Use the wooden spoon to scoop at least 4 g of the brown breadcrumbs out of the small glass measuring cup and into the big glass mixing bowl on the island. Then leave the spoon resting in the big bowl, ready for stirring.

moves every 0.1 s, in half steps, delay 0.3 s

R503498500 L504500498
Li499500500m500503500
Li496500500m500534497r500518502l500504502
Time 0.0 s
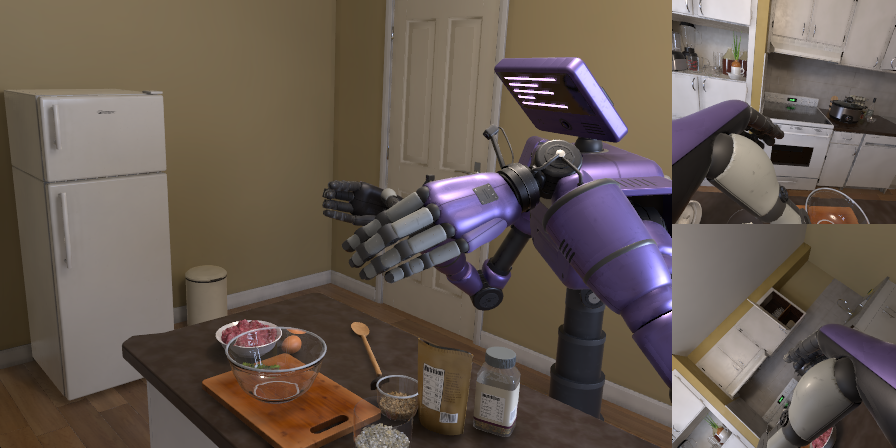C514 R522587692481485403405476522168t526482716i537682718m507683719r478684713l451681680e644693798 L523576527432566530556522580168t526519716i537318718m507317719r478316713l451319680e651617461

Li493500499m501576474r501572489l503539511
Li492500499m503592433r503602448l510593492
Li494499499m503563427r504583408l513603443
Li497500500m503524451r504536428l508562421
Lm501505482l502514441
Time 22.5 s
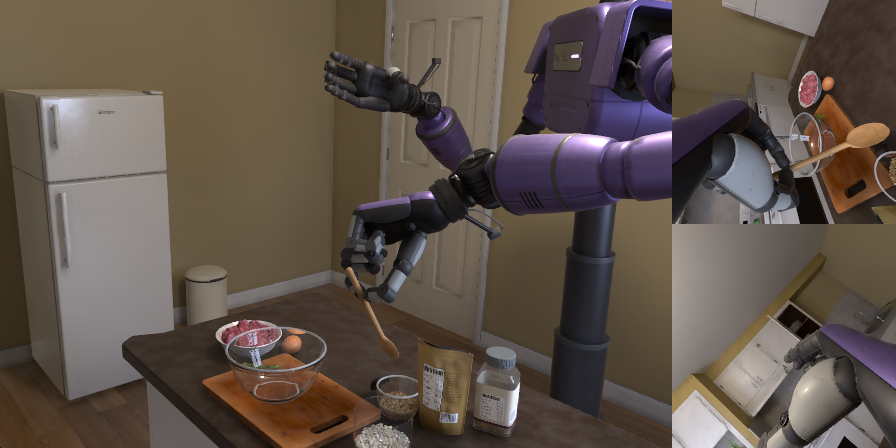C514 R522497692481485403405476522168t526481716i537682718m507683719r478684713l451681680e645599805 L513605541452576456571503429000t529434696i532406698m511422615r483426603l464433595e648511459

L507490450492510504500
L506494465495504504500
L505496479496500502500
hold
hold
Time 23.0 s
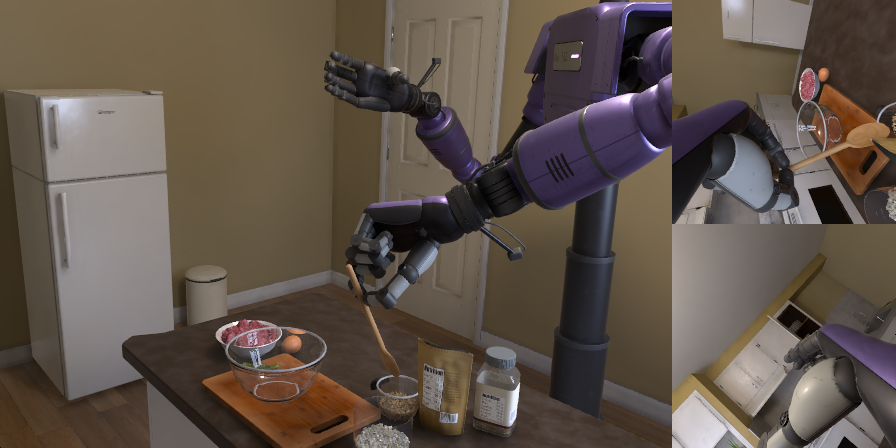C514 R522497692481485403405476522168t526481716i537682718m507683719r478684713l451681680e645599805 L512602529441569459560503420000t529434696i532406698m511422615r483426603l464433595e650486457

hold
L508506496
L508514496
L509522494499498502500
L508528493498500503500
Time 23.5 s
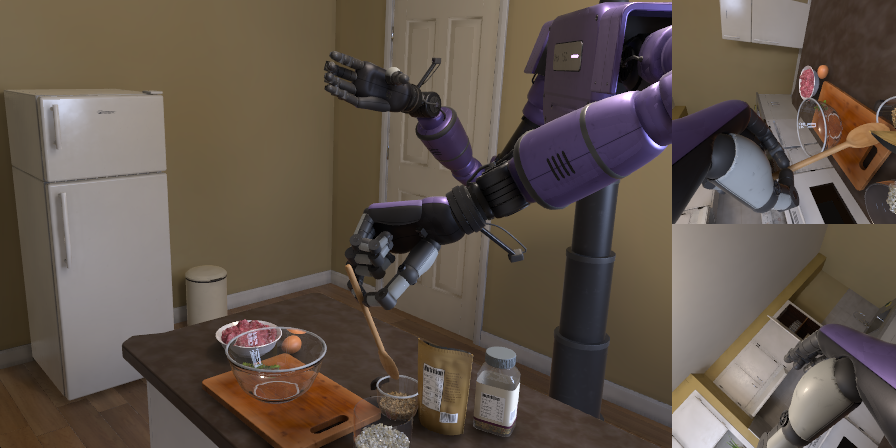C514 R522497692481485403405476522168t526481716i537682718m507683719r478684713l451681680e645599805 L512602527441569458560502420000t529434696i532406698m511422615r483426603l464433595e651485457

L506532495498500503500
L506532495498500503500
L508526496
L511522498
L513520499
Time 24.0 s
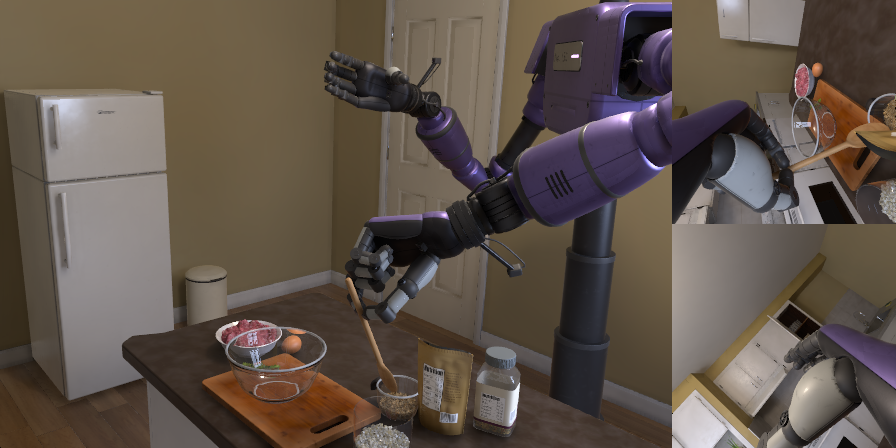C514 R522497692481485403405476522168t526481716i537682718m507683719r478684713l451681680e645599805 L512609527440567457560502420000t529434696i532406698m511422615r483426603l464433595e650492457

L513520499
L512520501
L513520499
L513520499
L510518500501500498500
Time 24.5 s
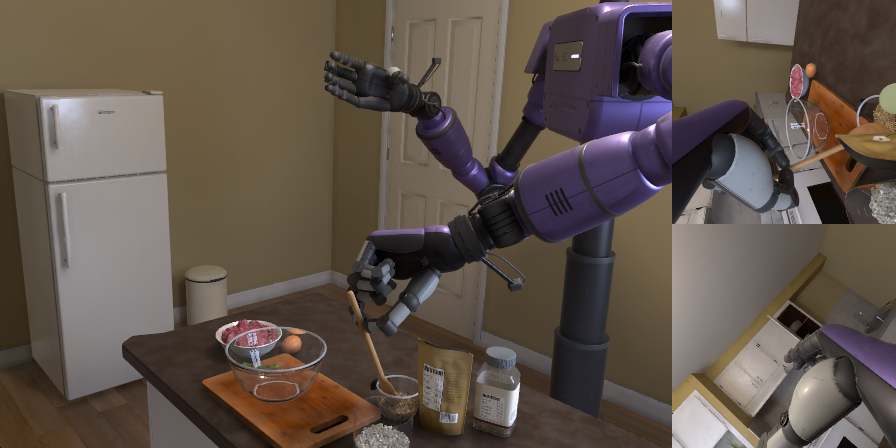C514 R522497692481485403405476522168t526481716i537682718m507683719r478684713l451681680e645599805 L513616528439567456560502420000t529434696i532406698m511422615r483426603l464433595e651500457

L505518496504500495500
L500516490507500490500
L496514485511498488500
L496512485512500487500
L498514486512500487500
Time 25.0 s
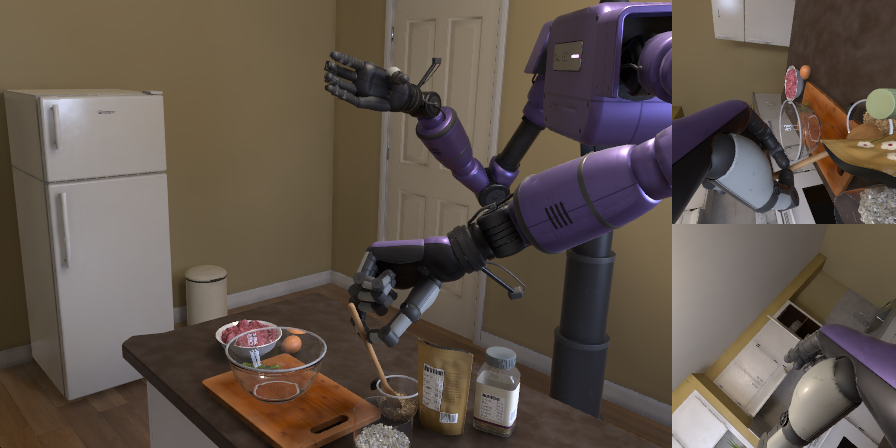C514 R522497692481485403405476522168t526481716i537682718m507683719r478684713l451681680e645599805 L514622528442570458560502420000t529434696i532406698m511422615r483426603l464433595e651504457

L498512486512500487500
L498514489512500487500
L497514490513500489500
L497516490513500489500
L495514489513498489500
